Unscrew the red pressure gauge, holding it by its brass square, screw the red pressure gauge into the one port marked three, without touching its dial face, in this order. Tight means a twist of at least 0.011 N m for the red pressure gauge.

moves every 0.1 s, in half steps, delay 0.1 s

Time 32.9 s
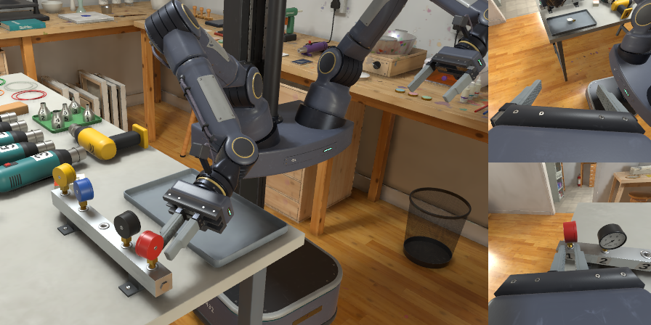C526 R469617408452537420414500552017e463547506 L611583525433566466464511593110e619521613

R495500493
hold
hold
hold
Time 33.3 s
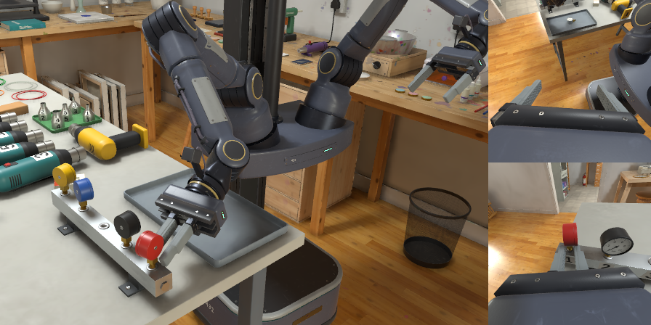C526 R468618406454537419413500549017e462548506 L611583525433566467464511593110e619521613

hold
R500498502500500500493
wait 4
R500496502
R500496502500498500500
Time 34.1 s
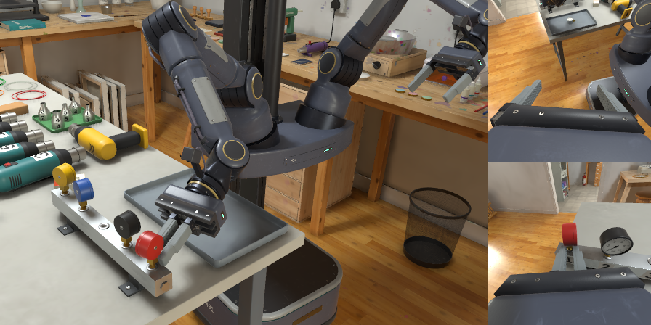C526 R468618406454538419413500549012e462548506 L611583525433566466464511593110e619521613

R500496500500494500497
R500496500500488500500
R498496502498480500500
R498496502498476500500
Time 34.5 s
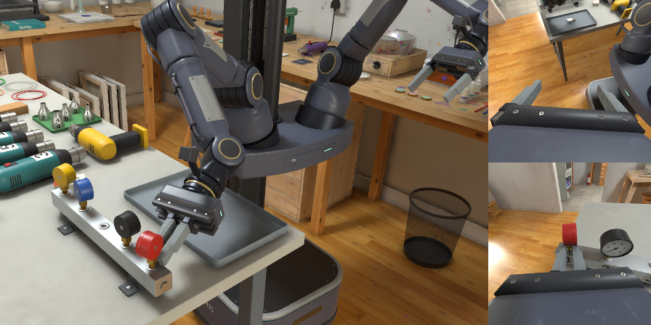C526 R468618406460538417410500544011e461547507 L611583525433566466464511593110e619521613

R498496502500474500500
R498496502500474500500
R498496500500476500500
R498496500500476500500
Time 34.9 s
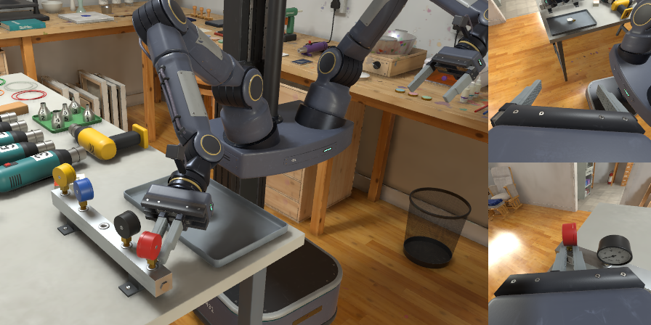C526 R467618406477538410403501525011e456545513 L611583525433566466464511593110e619521613

R498496500498474500500
R498496500498474502500
R500496500500480502500
R500496500500486500500
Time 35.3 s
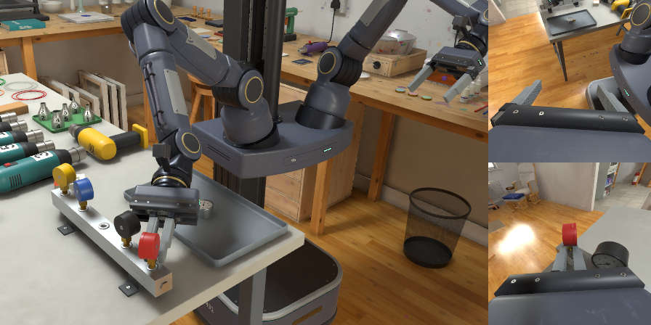C526 R467618406495538408400500505011e449547517 L610583525433566467464511593110e619522613

hold
R500496500498498500500
hold
hold
